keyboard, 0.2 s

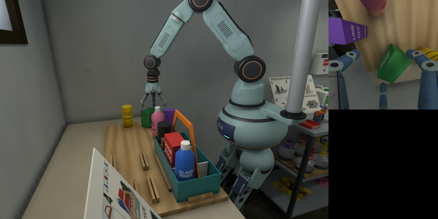R -59 333 955, 1 100 0, -89 1 46, 116, tips 0 -66 147, 57 33 147, -57 33 147. Base. Camera 455, 0 33 94, 100 0 0

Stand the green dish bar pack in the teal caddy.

> f14
